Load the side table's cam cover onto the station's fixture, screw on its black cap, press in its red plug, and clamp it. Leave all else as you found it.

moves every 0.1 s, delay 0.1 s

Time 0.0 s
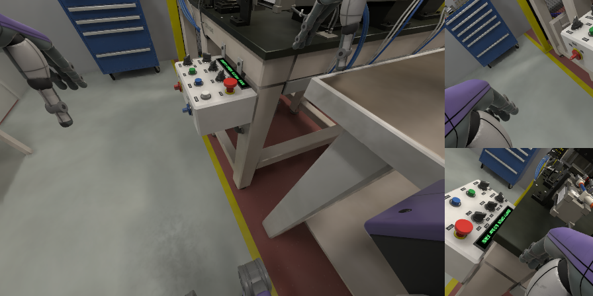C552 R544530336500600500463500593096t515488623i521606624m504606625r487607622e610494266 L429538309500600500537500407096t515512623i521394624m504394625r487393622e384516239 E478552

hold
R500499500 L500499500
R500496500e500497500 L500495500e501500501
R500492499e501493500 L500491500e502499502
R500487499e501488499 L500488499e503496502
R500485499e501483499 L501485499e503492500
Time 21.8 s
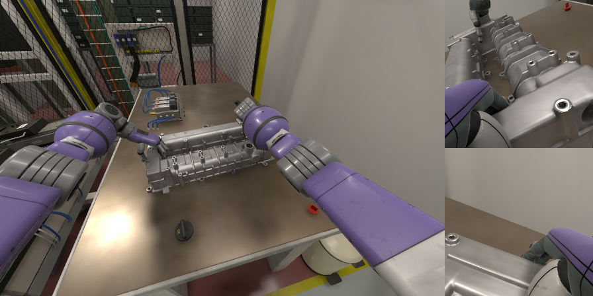C541 R535605399489593535595499532067t515506624i521589626m504587625r488588622e539557302 L428609358506598481405500468042t515482624i521425626m504426625r488424622e417554292 E497541

Rt500499500i500496500m500495500r500495500 Lt500496500i500501500m500501500r500499500
Ri500496500m500499500r500495500 Lt500499500m500499500
Ri500496500r499500500 Lt501483496i500512497m500506498r500503499
Ri500496500m500501500r500501500 Lt503467489i499522493m500512496r500506499
Rt501518499i500492499m500495499r500498500 Lt505456480i499530489m500516494r500508498
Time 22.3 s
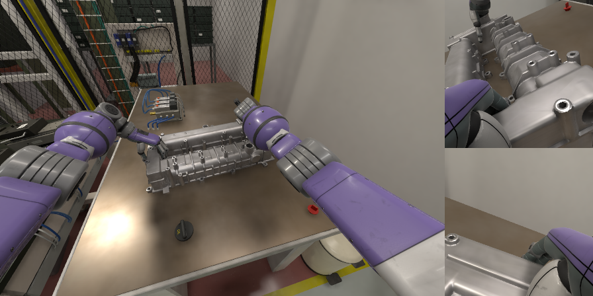C541 R535605399490593535595499532063t515506624i521584626m504584625r487583622e539557302 L428609358506598481405500468036t515478624i521428626m504427626r488425622e417554292 E497541

Rt502536494i500482497m500489498r500495500
Rt504549487i499473495m500485497r500493499 Lt505457480m501516495r500506499
Ri499473495m500485497r500493499
Rt504549485i499471494m500483497r501492499
hold
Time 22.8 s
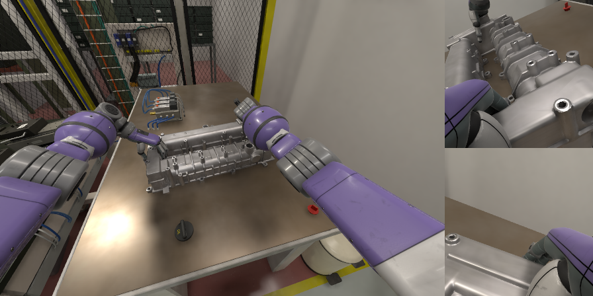C541 R535605399489593535595499533058t515510625i520582625m504582625r487583622e539557302 L428609358506598481405499468033t516476624i521429625m504429625r488428621e417554292 E497541

Rm501483496
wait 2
R504503502 L495499500
R508502503 L491498498
R511500504 L488496497
R512498504t504551484i500474494m500486497 L487494497
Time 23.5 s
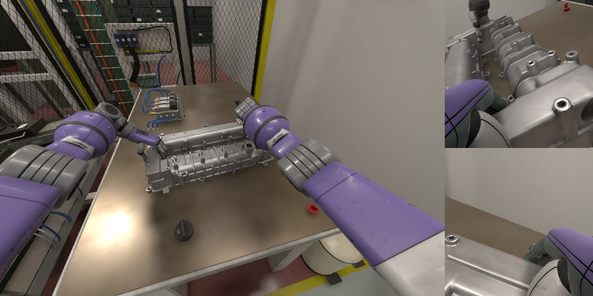C541 R535605399489593534594499533057t515508625i520580625m504580625r488581621e539557302 L427609357506598481405500469033t516475624i521428626m504428626r488427621e416554292 E497541

R512496503m500487497r500493499 L487492497
R511493503 L488490497r500506499
R511491502 L488488497
R511489502 L489486497
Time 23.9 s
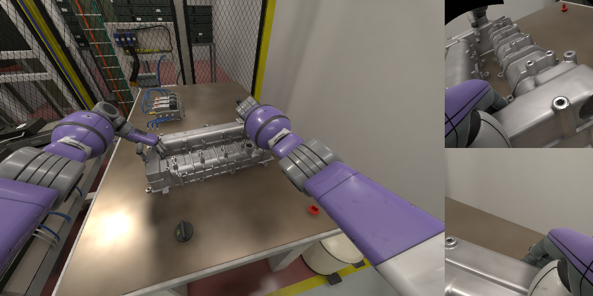C541 R536605399488593534594500533058t514504624i520577625m504577625r488577621e540557301 L427608356505598481405499470033t516472623i521425626m504425627r488424621e415554291 E497541

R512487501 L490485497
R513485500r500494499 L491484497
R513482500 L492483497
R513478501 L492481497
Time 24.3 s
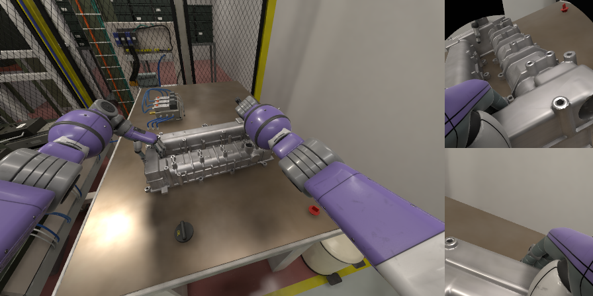C541 R535604399488593534594500533058t514504624i520576625m504577625r487577621e540557301 L426606356505598480405499469033t516472623i521425626m504424627r488424621e414554290 E497541

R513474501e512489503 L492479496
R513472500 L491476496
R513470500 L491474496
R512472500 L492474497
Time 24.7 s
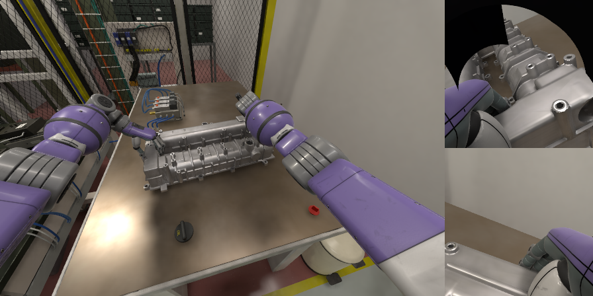C541 R536599399489593535594499533058t513504624i520576625m504577625r487577621e542556302 L426601356505598481405499469033t515471623i520423626m504423627r488423622e413553290 E497541

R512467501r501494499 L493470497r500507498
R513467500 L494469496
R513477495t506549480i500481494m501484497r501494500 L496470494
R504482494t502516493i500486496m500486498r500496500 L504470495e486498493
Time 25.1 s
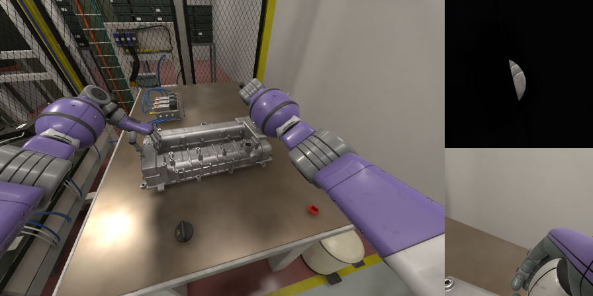C541 R539589400489593536595499532000t517548615i520557621m504567622r488571620e545552303 L424595356504598480405498468033t515472623i520425626m504425627r488424621e411552289 E497541

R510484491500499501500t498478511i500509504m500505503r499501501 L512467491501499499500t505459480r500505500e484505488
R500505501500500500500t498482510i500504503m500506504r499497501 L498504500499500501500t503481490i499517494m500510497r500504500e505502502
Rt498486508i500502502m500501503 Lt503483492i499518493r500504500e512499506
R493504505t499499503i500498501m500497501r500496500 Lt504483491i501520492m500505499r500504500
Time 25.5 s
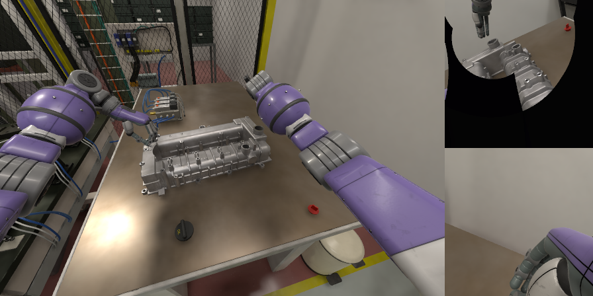C541 R541585399488593536595500532010t516539622i521563625m504564624r487569621e548553304 L425586355505598482405499467000t516449615i518443622m505444621r488430621e407551289 E497541

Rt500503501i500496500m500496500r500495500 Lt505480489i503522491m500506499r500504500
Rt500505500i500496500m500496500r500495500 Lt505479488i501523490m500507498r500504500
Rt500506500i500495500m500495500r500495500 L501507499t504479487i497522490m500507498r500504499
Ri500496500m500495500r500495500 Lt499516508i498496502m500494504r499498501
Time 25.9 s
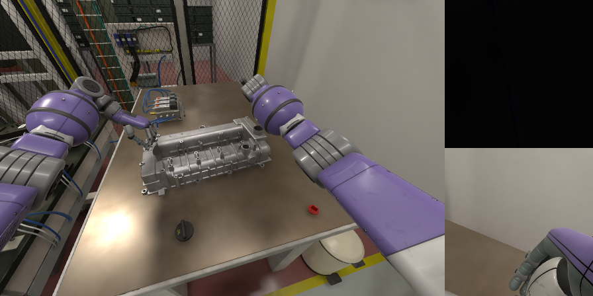C541 R539587400489593536595499532006t515539625i521559625m504559625r487563621e546553304 L424589356505598481405499468000t516448617i523445624m504448621r488436620e409551290 E497541

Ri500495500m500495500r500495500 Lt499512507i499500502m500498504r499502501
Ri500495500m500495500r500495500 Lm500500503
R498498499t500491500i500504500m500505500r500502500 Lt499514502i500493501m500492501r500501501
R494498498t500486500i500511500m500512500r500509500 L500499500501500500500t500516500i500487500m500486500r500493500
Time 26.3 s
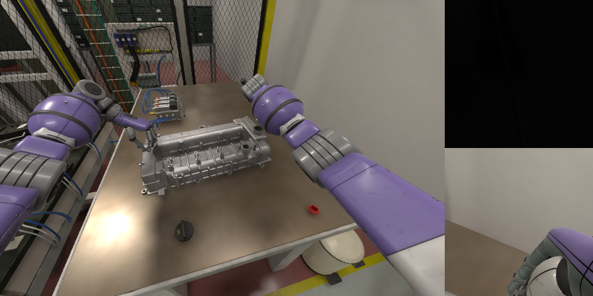C541 R539586400489593536595499532000t515542625i521554626m504553625r487556622e546552304 L424591355505598481405499468000t515459624i521444626m504446625r487438621e410552289 E497541

R490497498t500482500i500517500m500515500r501510500 L500498500502500500500t500519500i500483499m500485499r500488500
R487497497t500482499i500518500m500517500r501512500 L500498500503500500500t501518500i500483499m500483500r500485500
R487496496500500501500t500482499i500518499m500518500r500514500 L499498500503500500500t500517500i500483499m500482500r500484500
R488497496t500482500i500517500m500519500r500519500 L499499500502500500500i500489500
